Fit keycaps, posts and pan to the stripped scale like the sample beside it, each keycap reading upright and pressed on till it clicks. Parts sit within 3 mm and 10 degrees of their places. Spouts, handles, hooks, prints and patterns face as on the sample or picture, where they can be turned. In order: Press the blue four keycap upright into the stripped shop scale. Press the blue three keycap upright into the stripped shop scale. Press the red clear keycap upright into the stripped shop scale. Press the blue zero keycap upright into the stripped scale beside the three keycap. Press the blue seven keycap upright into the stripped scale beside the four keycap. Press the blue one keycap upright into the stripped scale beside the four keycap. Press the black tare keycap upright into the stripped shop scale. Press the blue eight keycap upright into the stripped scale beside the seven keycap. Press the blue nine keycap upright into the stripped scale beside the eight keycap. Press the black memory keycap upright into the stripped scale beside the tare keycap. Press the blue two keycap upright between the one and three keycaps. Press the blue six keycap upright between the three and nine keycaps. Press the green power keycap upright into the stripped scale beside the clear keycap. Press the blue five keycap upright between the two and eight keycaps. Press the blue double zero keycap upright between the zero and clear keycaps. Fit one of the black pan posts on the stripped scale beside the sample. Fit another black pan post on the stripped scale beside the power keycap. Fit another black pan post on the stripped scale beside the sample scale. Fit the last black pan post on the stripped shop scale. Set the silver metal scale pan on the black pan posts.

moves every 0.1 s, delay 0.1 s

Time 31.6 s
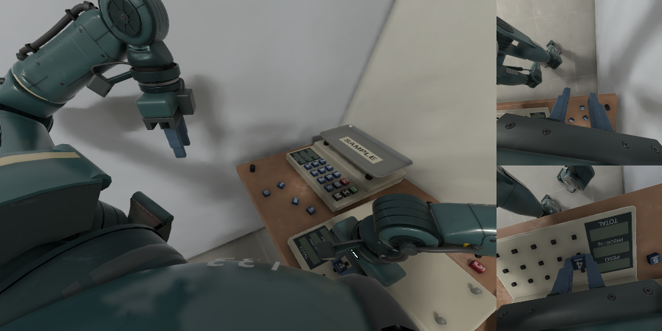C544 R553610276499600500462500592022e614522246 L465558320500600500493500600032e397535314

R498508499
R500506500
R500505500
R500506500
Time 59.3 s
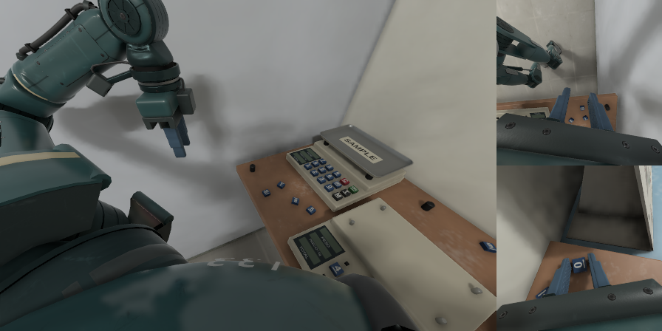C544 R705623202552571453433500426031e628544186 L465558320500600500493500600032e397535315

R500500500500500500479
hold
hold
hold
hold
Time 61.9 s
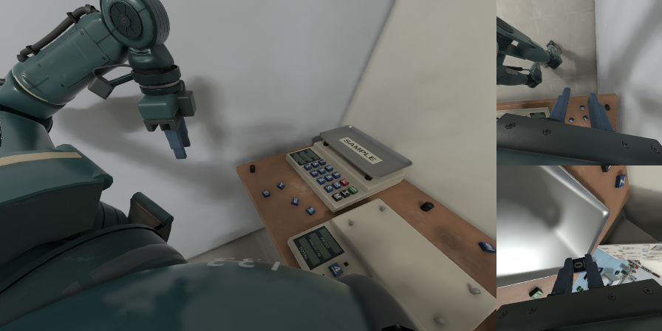C544 R648608218544572446587451506021e626538179 L465558320500600500493500600032e397535314

R471497509485477520500
R470497509485477521500
R470498509485476521500
R470498509485476521500
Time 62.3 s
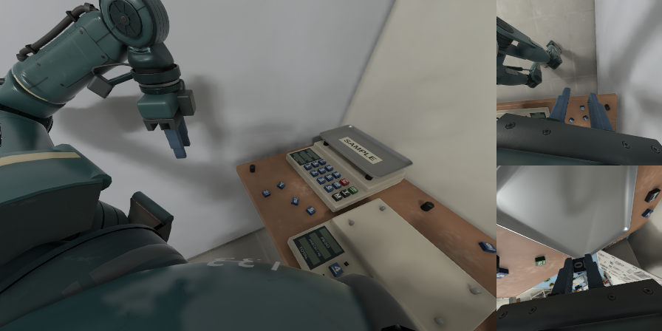C544 R637606222541572444589481542021e628537185 L465558320500600500493500600032e397535314

R470498509486477521500e503494522
R470497508486477521500
R470497508486476521500
R470498509486476521500
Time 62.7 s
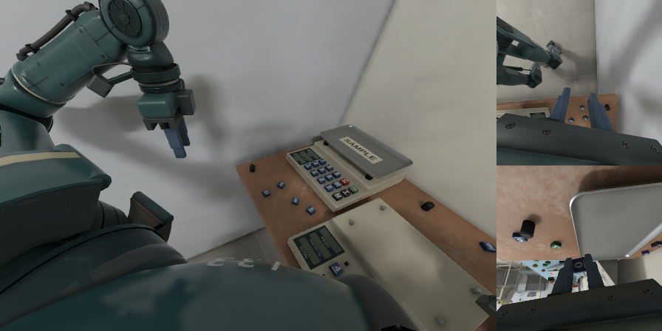C544 R622605226539572443563525574021e629534195 L465558320500600500493500600032e397535314

R470499509486477521500
R470499509486477521500
R470499509487476522500
R470499509487476522500
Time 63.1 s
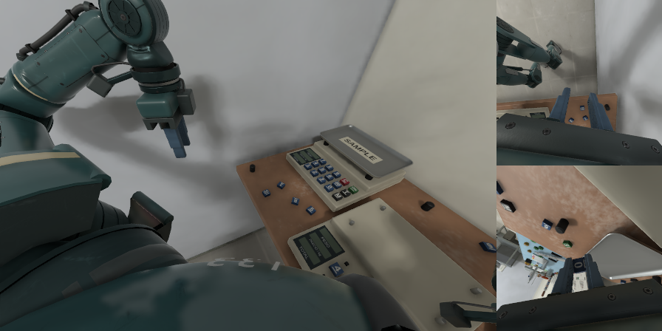C544 R610604229537572441526553581021e629534207 L465558320500600500493500600032e397535314

R470499508487477522500e496498530
R470499509487477522500
R470499509488477522500
R470500509488477523500e491496532
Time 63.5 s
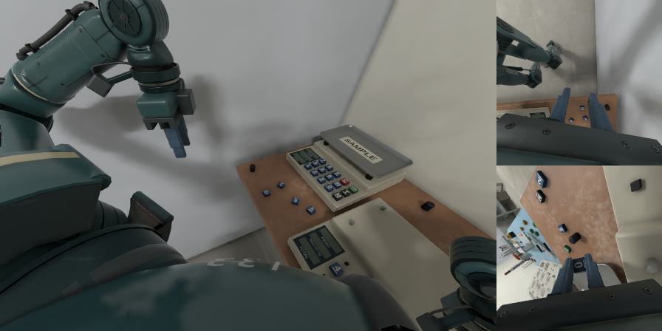C544 R595603234534572440471569566021e627534221 L465558320500600500493500600032e397535314

R470500509488476523500e489493534
R470500509488476522500
R470501508488477522500
R471501508488477523500e486500529
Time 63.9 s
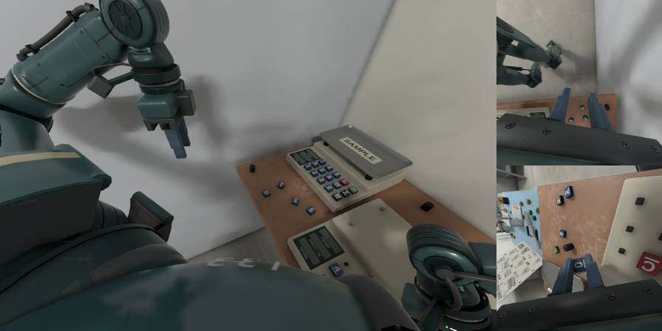C544 R583604237533571438433564538021e622535235 L465558320500600500493500600032e397535314

R470501509489477523500e485497529
R470502509489477523500
R470503509489476524500
R471504509489477523500e482509525
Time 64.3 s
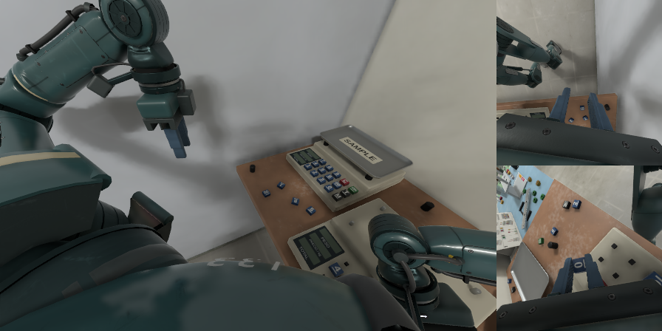C544 R568605241530571436406534494021e615537247 L465558320500600500493500600032e397535314

R472506508490478522500e480504525
R475507507492480520500e483509520
R482508505494486515500e489513512
R490509503497492509500
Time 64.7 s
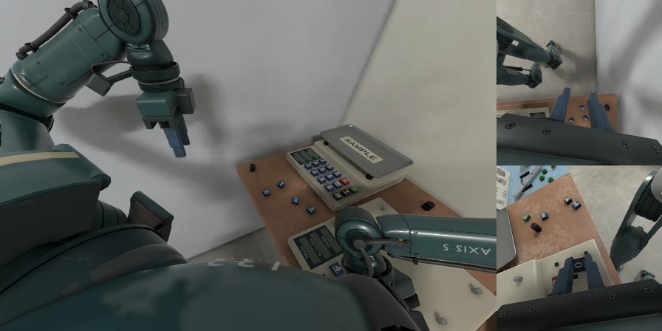C544 R558607244528571435406506466021e608541256 L465558320500600500493500600032e397535314

R495506501
R498502500500499501500
R500500500
hold
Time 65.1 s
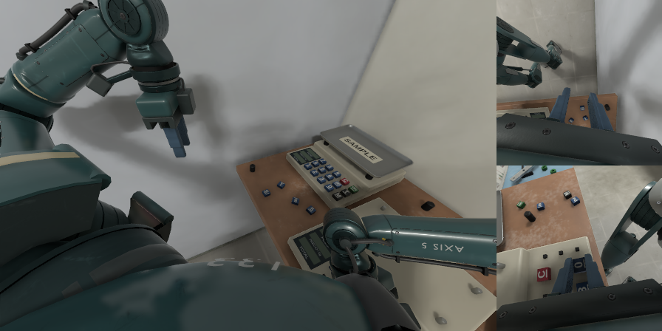C544 R556609244527571435408500461021e607542257 L465558320500600500493500600032e397535315

hold
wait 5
R501502501
R502505501
R502506500
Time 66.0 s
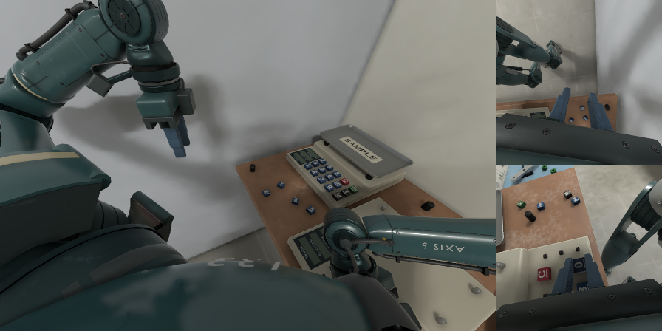C544 R557610245527571435408500461021e607543256 L465558320500600500493500600032e397535315

R501505500
R500505500
R499506500
R500508500
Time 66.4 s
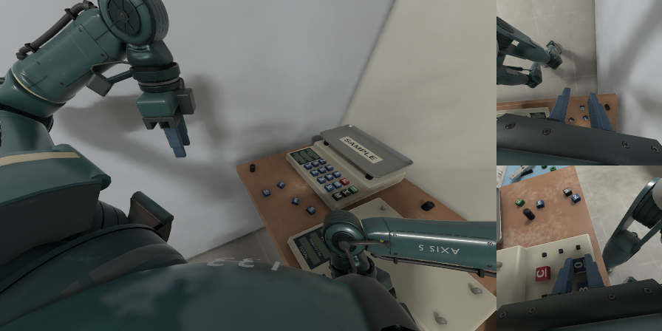C544 R557612245527571435408500461021e607544257 L465558320500600500493500600032e397535315

R500508500
R501510500500500500500
R501512500
hold
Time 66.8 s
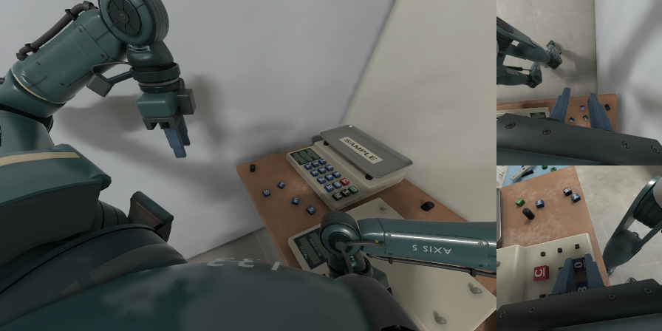C544 R557612245528570434408501461021e607545257 L465558320500600500493500600032e398535315

R501511500
R501506500
R501500500
R501499500
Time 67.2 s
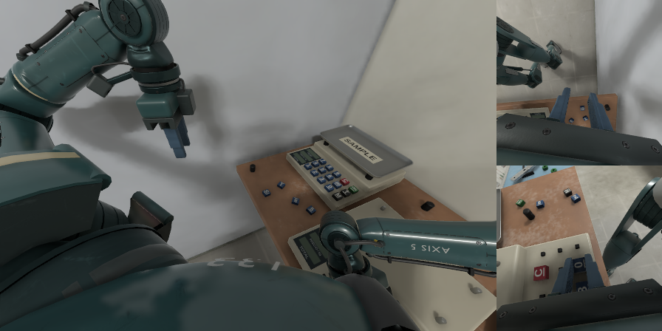C544 R557612245528570434408500461021e607544257 L465558320500600500493500600032e397535315

hold
hold
hold
R500500500
hold
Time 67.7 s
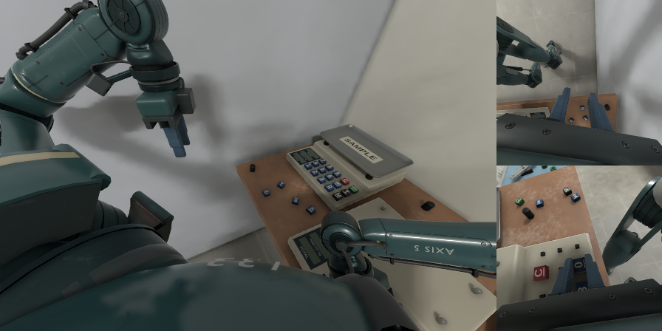C544 R556612245528570435408500461021e607545257 L465558320500600500493500600032e397535315

hold
hold
R500500500500500500510
R500500500500500500504
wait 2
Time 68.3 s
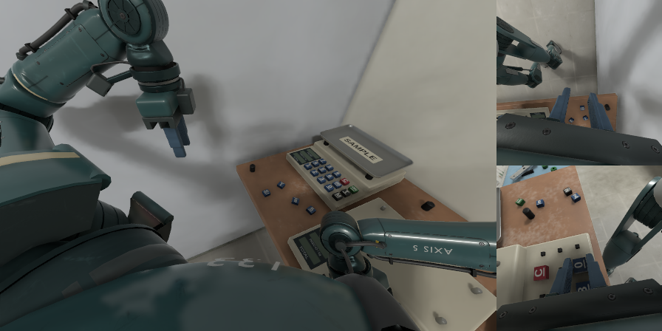C544 R556612245528570435408500461025e607545257 L465558320500600500493500600032e397535315

hold
R500494500
R501485500501501500516
R508478499503505496500
R517475497507510490500
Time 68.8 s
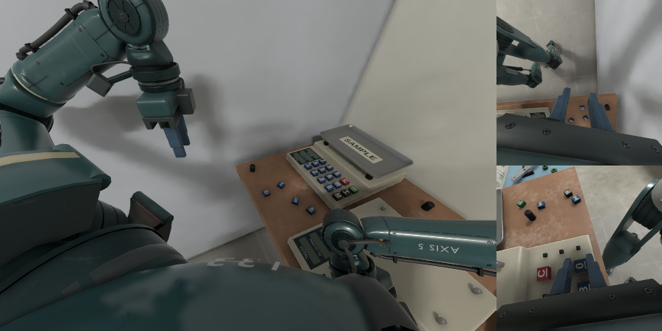C544 R558606245528571436407503464036e609540255 L465558320500600500493500600032e397535315

R526481495511516484500
R533490495514521481500
R536496494515523480500e519477468
R537498494515523479500
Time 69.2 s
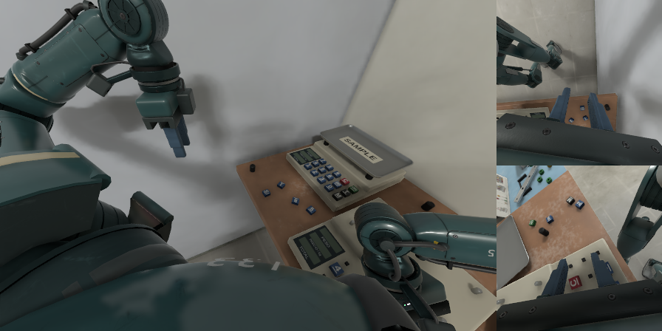C544 R570601243529576441405529491041e617529243 L465558320500600500493500600032e397535315

R536499495516523480500
R536500495517524481500
R537501494517524481500
R537501494516524482500
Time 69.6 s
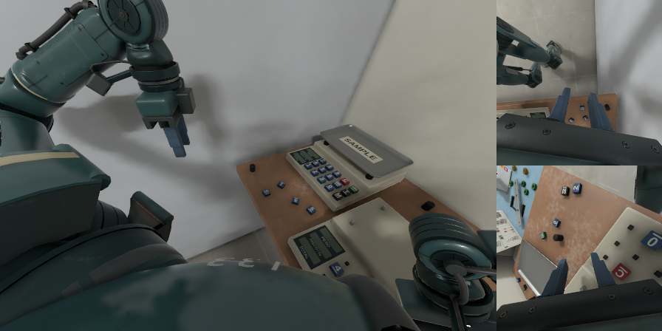C544 R588600240533581451426554540041e624524226 L465557320500600500493500600032e397535315

R536502494517525483500
R536502494517525484500
R537502494518525485500e505501456
R537502494518526485500
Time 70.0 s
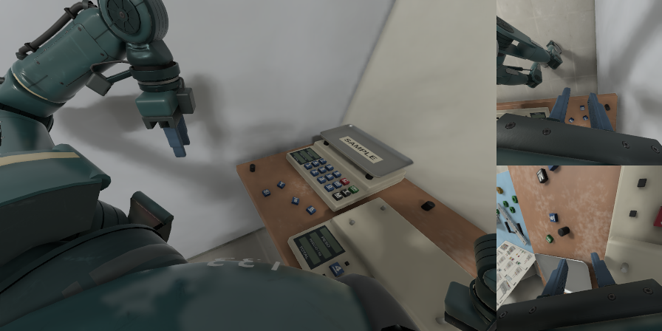C544 R602601238535584459458554573041e628524206 L465557320500600500493500600032e397535315

R536503494518526486500
R536503495518526486500e500518455
R536503495518526487500e497521458
R536503494519526488500e494520458
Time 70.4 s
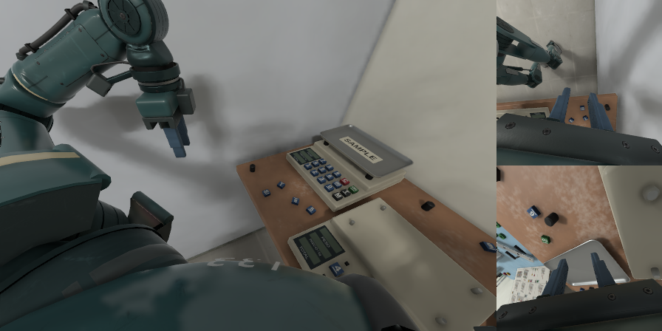C544 R618602235539587468502534594041e628531187 L465557320500600500493500600032e397535315

R537503494519526489500e492518461
R537504494519527490500
R536504494520527490500
R536504494520527491500
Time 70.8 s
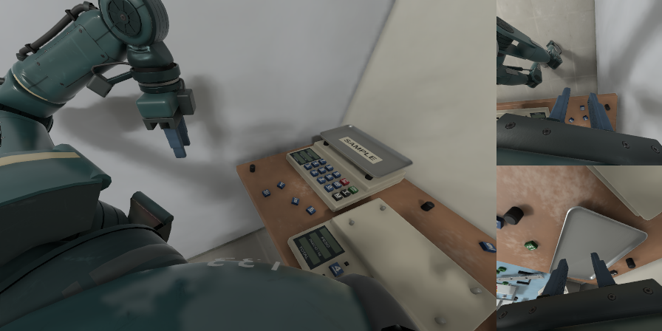C544 R637605232542588479549497587041e624538172 L465558320500600500493500600032e397535314

R536504494520527492500
R536504495520526493500
R536504495521526494500
R536504494521527494500
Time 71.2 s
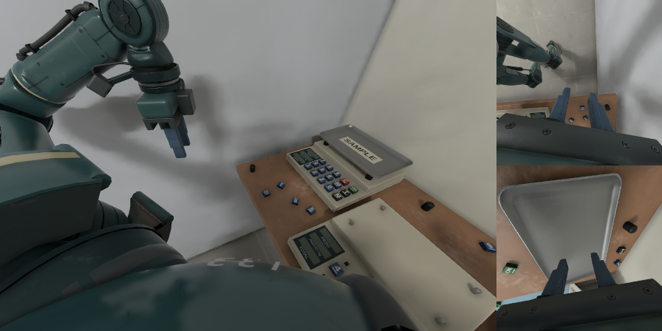C544 R651606230544589488575471559041e620541163 L465558320500600500493500600032e397535314

R536504494521527495500
R536505495521527496500
R536505494522527497500
R536505494522527497500
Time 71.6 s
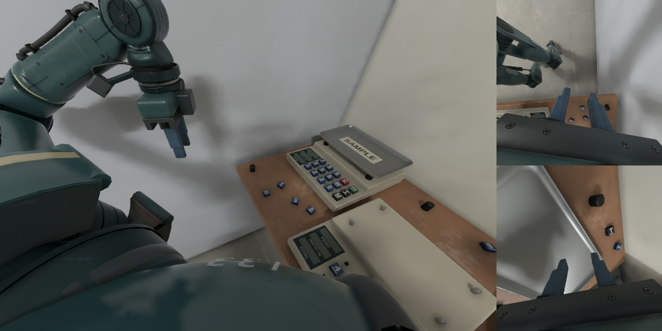C544 R667609228547588497588454511041e618542160 L465558320500600500493500600032e397535314

R536505494522527498500
R536505495522526499500
R536505494522526500500
R536506494523526501500
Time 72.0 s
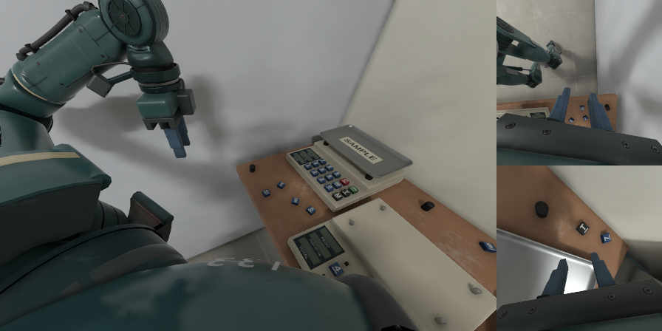C544 R683611226549587507581457460041e618542161 L465558320500600500493500600032e397535314

R536506494523526501500
R536506494523526502500
R534506495522524503500
R530506495519521503500
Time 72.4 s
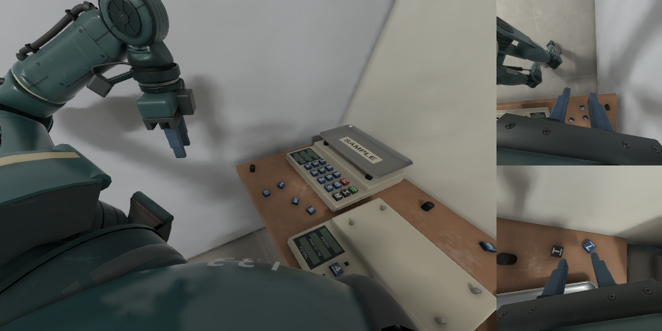C544 R699614223551584517557482420041e621541166 L465558320500600500493500600032e397535314

R522506496514515502500
R513505498509509501500
R506503499504505500500
hold
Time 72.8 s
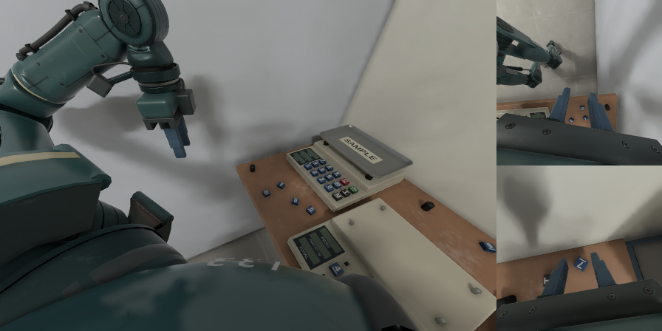C544 R708617222553582522539500408041e623541169 L465558320500600500493500600032e397535314

hold
R500504501
R500509501
R500512501500499500500
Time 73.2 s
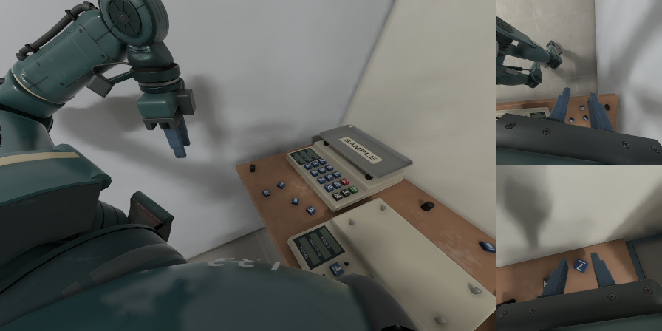C544 R708618222553582522538500408041e623542170 L465558320500600500493500600032e397535314

R500512501
R500509500
R500506500
R500503500
